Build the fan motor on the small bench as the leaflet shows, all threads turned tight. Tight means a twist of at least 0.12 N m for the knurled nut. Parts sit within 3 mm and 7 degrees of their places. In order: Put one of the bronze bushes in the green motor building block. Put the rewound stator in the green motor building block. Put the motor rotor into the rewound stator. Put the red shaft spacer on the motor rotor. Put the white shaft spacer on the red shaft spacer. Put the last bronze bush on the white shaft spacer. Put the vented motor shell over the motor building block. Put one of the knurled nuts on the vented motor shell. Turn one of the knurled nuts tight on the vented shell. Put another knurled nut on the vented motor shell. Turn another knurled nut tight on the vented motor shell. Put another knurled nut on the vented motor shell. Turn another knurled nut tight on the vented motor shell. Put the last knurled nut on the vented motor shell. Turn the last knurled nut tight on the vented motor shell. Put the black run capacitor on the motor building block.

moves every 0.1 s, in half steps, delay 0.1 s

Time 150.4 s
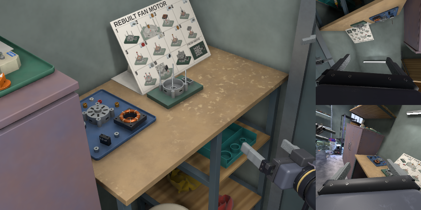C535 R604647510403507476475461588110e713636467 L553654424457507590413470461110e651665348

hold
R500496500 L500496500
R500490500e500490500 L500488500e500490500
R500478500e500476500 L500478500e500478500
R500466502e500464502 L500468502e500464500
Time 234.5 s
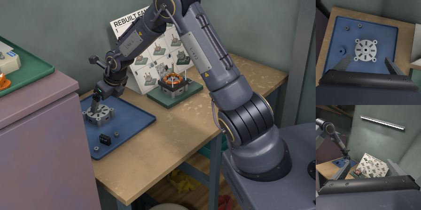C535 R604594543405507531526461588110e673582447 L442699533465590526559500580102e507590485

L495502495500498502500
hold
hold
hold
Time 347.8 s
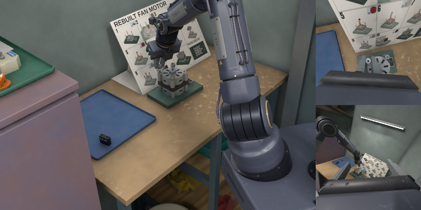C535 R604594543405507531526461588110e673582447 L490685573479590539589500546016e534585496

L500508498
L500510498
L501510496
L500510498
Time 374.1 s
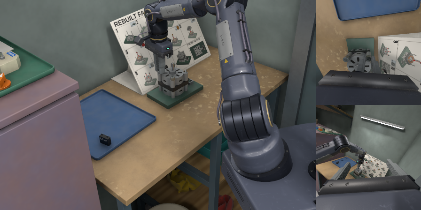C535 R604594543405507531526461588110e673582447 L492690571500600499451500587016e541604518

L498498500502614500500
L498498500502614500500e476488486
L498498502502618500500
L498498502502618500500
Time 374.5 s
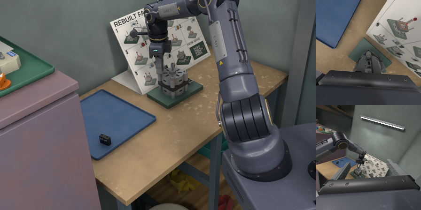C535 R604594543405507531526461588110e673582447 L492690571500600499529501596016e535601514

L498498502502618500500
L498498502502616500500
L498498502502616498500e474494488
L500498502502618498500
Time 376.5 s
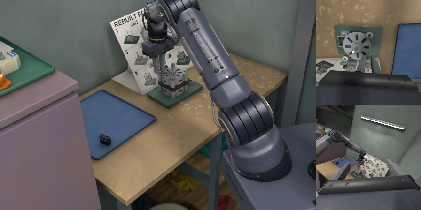C535 R604594543405507531526461588110e673582447 L491690571500600499423500436016e509600502

hold
hold
hold
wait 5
L501498496500454502500
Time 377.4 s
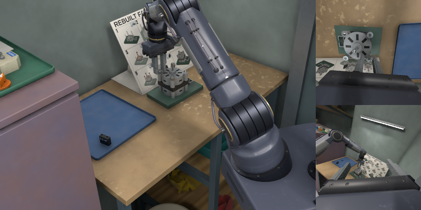C535 R604594543405507531526461588110e673582447 L491690572501600500423500436024e508601502

L501498496500408502500e525490510
L502498498500384500500
L502500498500384500500
L500500498500384500500
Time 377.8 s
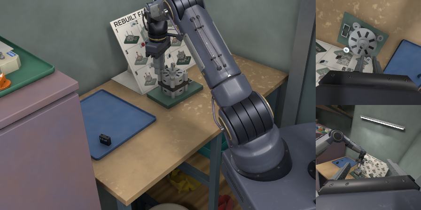C535 R604594543405507531526461588110e673582447 L491690571500600500464500407024e512599503

L500498498500384500500
L500498498500382500500
L500498498500382502500e534498516
L500498498500382502500
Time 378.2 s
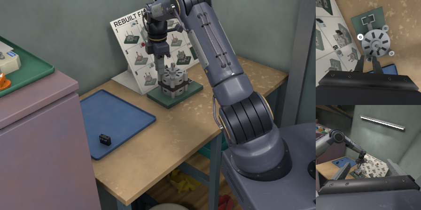C535 R604594543405507531526461588110e673582447 L491690571501600500544500410024e517598505

L502498498500382500500
L500498498500384500500
L500498498500384500500
L500498498500384500500e534506518
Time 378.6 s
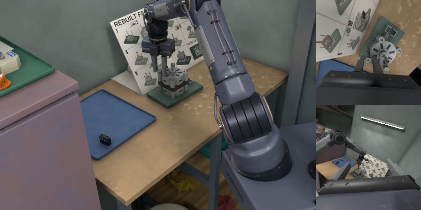C535 R604594543405507531526461588110e673582447 L491690571500600500596500472024e523598508

L500500498500384500500
L500498498500384500500
L500498498500382500500
L500498498500384500500
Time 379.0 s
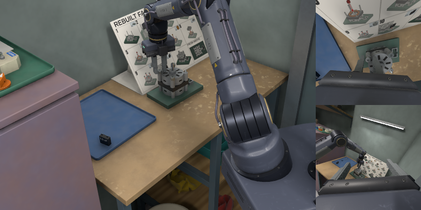C535 R604594543405507531526461588110e673582447 L491690572500600500586500551024e530599511

L500500498500384500500
L500500498500382500500e531514519
L500498498500382500500
L502498498500384500500
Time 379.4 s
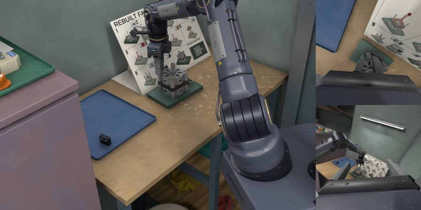C535 R604594543405507531526461588110e673582447 L491690571500600500520500598024e535601514

L500498498500382500476
L500500498500382500500
L498498498500392500500e527520519
L500498498500432500500
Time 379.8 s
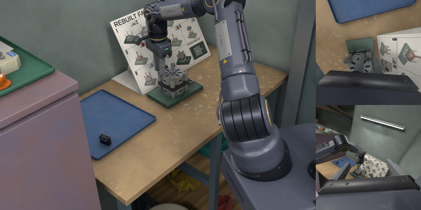C535 R604594543405507531526461588110e673582447 L491690572500600500441500581020e541604518

hold
L500498498500500500500
L500498498500512500500
L500498498500548500500
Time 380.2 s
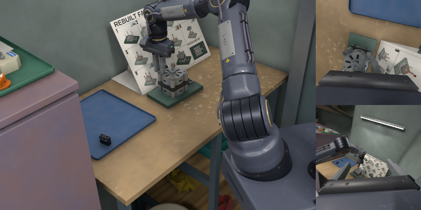C535 R604594543405507531526461588110e673582447 L491690571501600500420501560016e543606519

L500498498502584500500
L500498498502606500500
L498498500500610500500
L498498500500610500500
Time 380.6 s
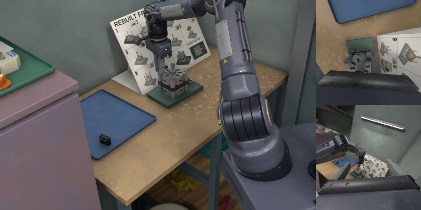C535 R604594543405507531526461588110e673582447 L491690571500600500459500591016e540603517

L498498500502608500500e476490488
L498498500502608500500
L500498500502610500500
L500498500500612498500
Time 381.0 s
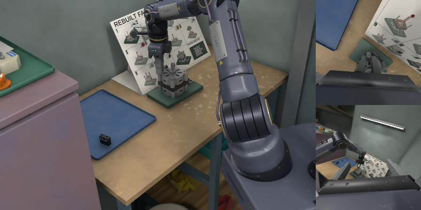C535 R604594543405507531526461588110e673582447 L491690571500600499534500594016e535601514

L500498500500610498500
L500498502502610498500
L500498502502600500500
L500498502502568500500
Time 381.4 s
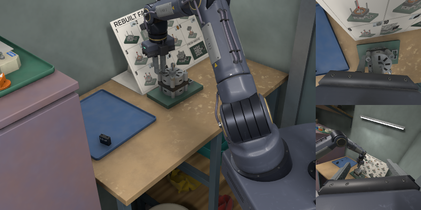C535 R604594543405507531526461588110e673582447 L491690571500600499591500542016e528599511

hold
hold
hold
L500498502502518500500e502500500
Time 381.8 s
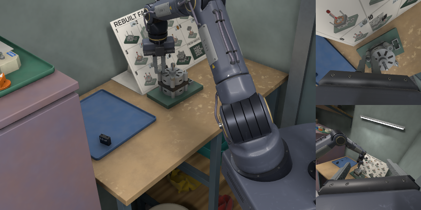C535 R604594543405507531526461588110e673582447 L491691571500600499599500513016e526599510

L500498502502536498500
L500498502502546498500
L500498502502546500500
L502498502502546500500
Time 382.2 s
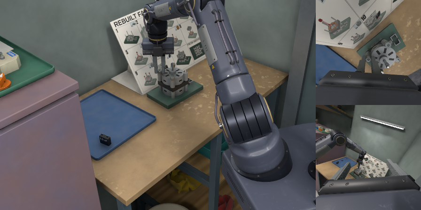C535 R604594543405507531526461588110e673582447 L491691571500600499600500492016e525599509

L502498502502548500500
L502498502502548500500
L502498502502548498500
L502498502502546498500
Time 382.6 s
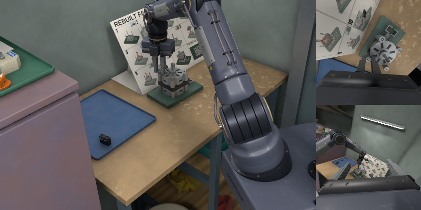C535 R604594543405507531526461588110e673582447 L491691571500600499592500460016e522598508

L502498502502546498500
L502498502502546500500
L502498500502546500500
L502498500502548498500
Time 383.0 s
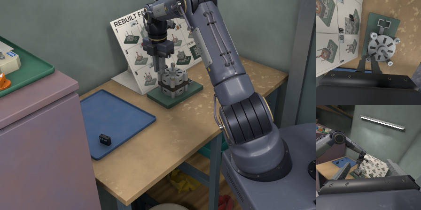C535 R604594543405507531526461588110e673582447 L491691571500600499573499432016e520598507

L502498500502546498500
L502498500502546500500
L502498500502544500500
L502498500500534500500e498500500
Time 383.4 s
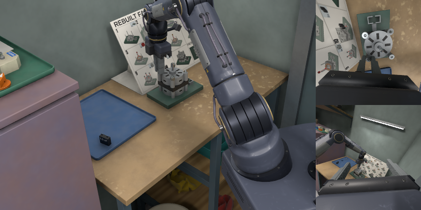C535 R604594543405507531526461588110e673582447 L491691571500600500547500412016e517598505

L500498498500488500500
hold
hold
hold
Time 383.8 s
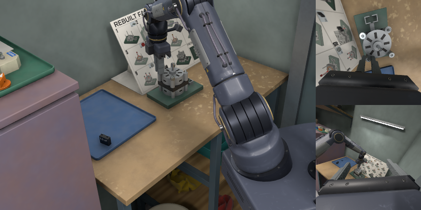C535 R604594543405507531526461588110e673582447 L491691571500600500544500410016e517598506

hold
L500498498500506500500
L500498498500514500500
L500498498500514500500
hold
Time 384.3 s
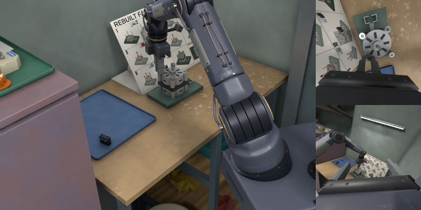C535 R604594543405507531526461588110e673582447 L491691571500600500540500408016e517598505

hold
L500498498500506500500
L500498498500510500500
hold
